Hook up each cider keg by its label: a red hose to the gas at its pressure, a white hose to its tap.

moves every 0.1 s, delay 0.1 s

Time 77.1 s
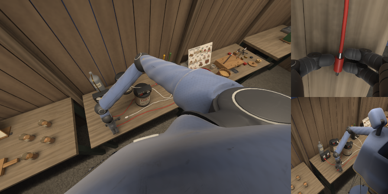C559 R425743311497600499549500413015t500479658i515518659m485517660e496605377 E474558

Ri500496501m500501500
Ri500496501
Rt500500501i500501501m500499500
Rt500509497i500495498m500492497
Rt500517491i500489494m500485493
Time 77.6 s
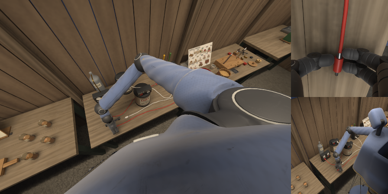C559 R425743310497600498549500413013t500479658i515514659m485516660e496605377 E474558

Rt500523486i500483490m500481489
Ri500483491
Rm500481490
hold
hold
R501492500500501500500
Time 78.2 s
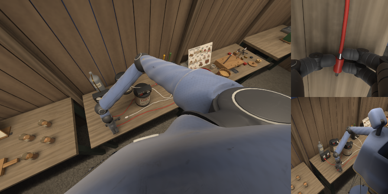C559 R425744310497600498549500413009t500483657i515513658m485514659e496605377 E474558

R500481501500502500500
R498469505500506500500
R496464511500511500500
R495472519500518499500e509484510
R493483526500525499500e511492508
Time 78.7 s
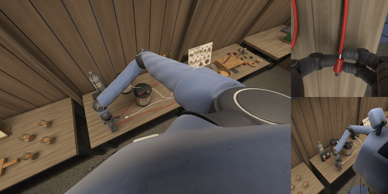C559 R424731314496600498538500408009t500483657i515513658m485514659e500598382 E474558

R492491530500528499500e513498506
R492494531500529499500
R492494532500529499500
R491494532501529500500
R491494532501529500500
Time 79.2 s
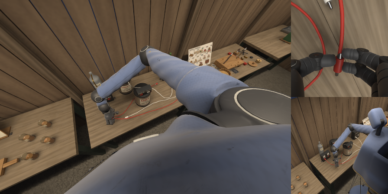C559 R420727330497600500488499401009t500483657i515513658m485514659e506598384 E474558

R492494532501529500500
R492494532500529499500e507500502
R492495532500529499500e505500502
R490497532501529500500
R488500534501528500500
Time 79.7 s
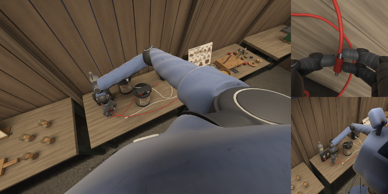C559 R416724348498600501439500421009t500483657i515513658m485514659e510599385 E474558

R485507538501525500500
R483514540500521500500
R485514533500516500500
R489510522501510500500
R494505508
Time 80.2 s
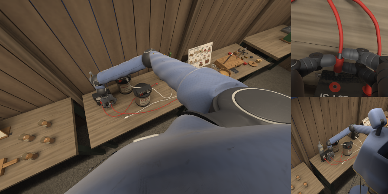C559 R409730367499600501413500450009t500483657i515513658m485514659e507603382 E474558

R498500501e497498499
hold
hold
R500500499500501500500
hold
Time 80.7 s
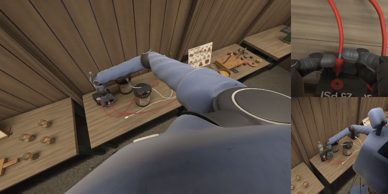C559 R408731368499600502412500452009t500483657i515513658m485514659e507603382 E474558

R498499501500499500500
R497499503500497500500
R496498504500496500500
R496498505500497500500
R496498505501498500500
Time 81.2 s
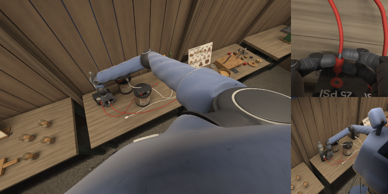C559 R406731370499600502414500449009t500483657i515513658m485514659e506602382 E474558

R496499506
R496499505
R496498505
R496498504
R497499505500500500500
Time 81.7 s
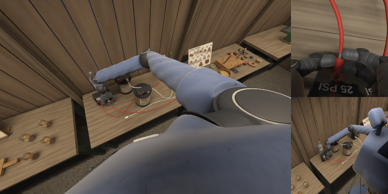C559 R405731373499600503415500448009t500483657i515513658m485514659e504602381 E474558

R495499510t500522487i500482491m500480490
R491499518
R493499513
R499499501
R500500499
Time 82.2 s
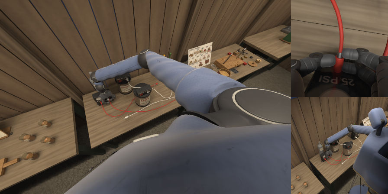C559 R403731378499600503415500447009t500482657i515513659m485514660e502602382 E474558

R500500499
hold
hold
R501499499t500521487
R502499498t500513492i500491494m500489493
Rt500500499i500504499m500502498
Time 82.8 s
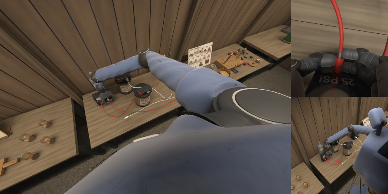C559 R403731377499600503415500448009t500483657i515513659m485514660e503601381 E474558

Rt500492502i500511501m500509500
Rt500491502i500511501m500510500
Rt500491502i500510501m500509500
Rt500497500i500504500m500504500
R500497498i500501500m500500501
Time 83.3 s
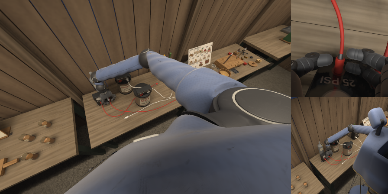C559 R404731376499600503415500448027t500474659i515524660m485524660e504601381 E474558

R501489495i500499500m500499500
R504478491t500501500m500499500e505488507
R509465481
R516456474e515479513
R529453478500504500500e522464519
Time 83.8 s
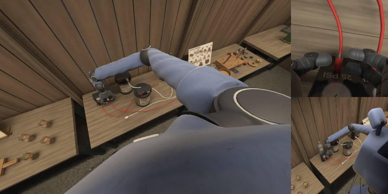C559 R407720371498600503415500448028t500474659i515524660m485525660e509594386 E474558

R540454487499509499500e531464520
R548457497499512499500e543471519
R551460503499513499500
R552460507499514499500
R552458507499514499500
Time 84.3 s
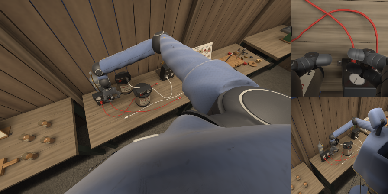C559 R429697368498600504407500464028t500474659i515524660m485525660e531579396 E474558

R550457506499514499500
R550457506499514498500e550473507
R550458506499513498500e549473504
R550459506499513499500e552475501
R554465508500514499500e559479498
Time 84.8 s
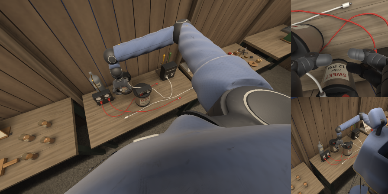C559 R455676372499600503401499487028t500474659i515524660m485525660e559566399 E474558

R559473509500514499500e562481494
R561484510499514499500e560466492
R561493510499514499500
R562497510499514499500e562475484
R564499510499514499500e565485479
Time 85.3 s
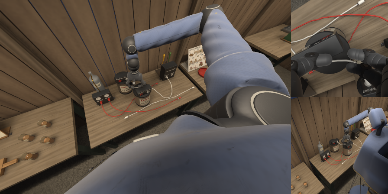C559 R486665377500600503401499512028t500474659i515524660m485525660e591552394 E474558

R562499510500514499500e564493476
R560502509500513499500
R559505510500513499500
R559512509500514500500
R559522509500514500500
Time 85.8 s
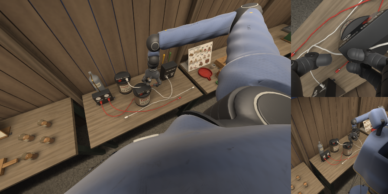C559 R518667383501600503407500536028t500474659i515524660m485525660e623552379 E474558

R556530508500513499500
R552536507501513499500
R551538506501514499500
R551538506501514500500e533509469
R551537506501513500500e532504470
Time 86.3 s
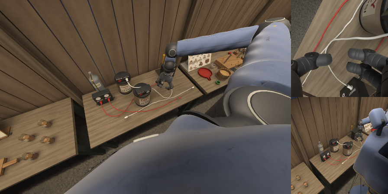C559 R547685388502600502419500559028t500474659i515524660m485525660e644559363 E474558

R552537506501513500500
R553536506501514500500
R553535507501514500500
R553535507501514500500
R551533507501513500500
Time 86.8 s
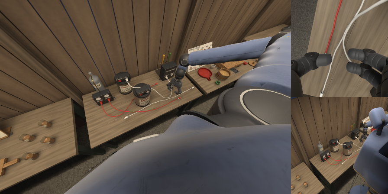C559 R575707393503600502436501577028t500474659i515524660m485525660e656562350 E474558

R549530506501512500500
R539523504501510500500
R528516503501507500500
R514507502501504500500
hold
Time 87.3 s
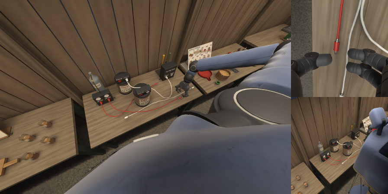C559 R595720396503600501450500587028t500474659i515524660m485525660e659563345 E474558

R500499499
hold
hold
R499504497
R498511494499500501500e494504507
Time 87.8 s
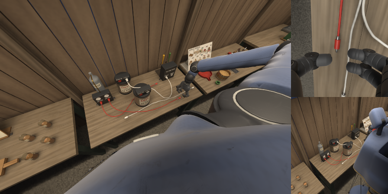C559 R597721396503600502451500587028t500474659i515524660m485525660e660563345 E474558

R496523491e490507512
R494533489499500501500
R495535490500500501500
R498531493
R499522497
